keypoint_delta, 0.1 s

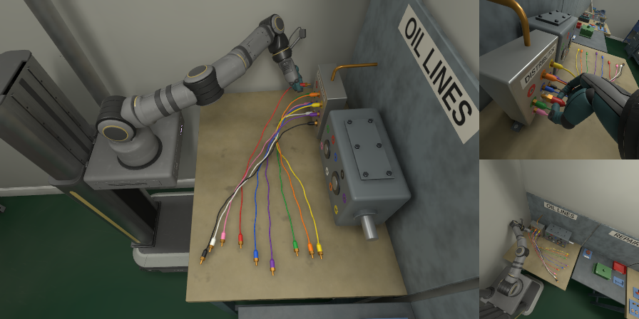R 168 676 717, 51 85 10, -4 14 -99, 3, tips 15 27 90, 15 48 92, 5 38 53. Base. Camera 810, -6 84 54, 100 7 0

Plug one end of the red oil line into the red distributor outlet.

R500500500500501496500499505t501505498i501495497m500500500 B500500500
